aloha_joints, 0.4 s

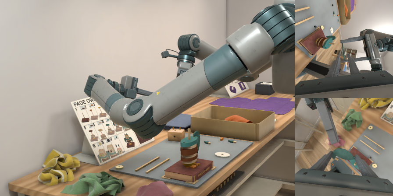R joints 56 27 -57 114 74 -91 -137, 526 -10 284, -2 42 -91, 52 -77 -37, 94. L joints 50 25 -44 74 119 -99 23, 555 52 310, -55 -77 -34, 2 -42 91, 30. Torso joints 883. Base. Camera -331 1461 680, 55 -81 -20, -83 -55 -3
[0.868, 0.428, -0.765, 1.295, 2.070, -1.722, 0.409, 0.23, 0.970, 0.468, -0.991, 1.992, 1.296, -1.591, -2.387, 0.73, 0.883, 0.000, 0.000, 0.000]

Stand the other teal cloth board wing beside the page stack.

[0.839, 0.406, -0.780, 1.337, 2.053, -1.686, 0.439, 0.23, 0.970, 0.468, -0.991, 1.993, 1.296, -1.591, -2.387, 0.65, 0.883, 0.000, 0.000, 0.000]
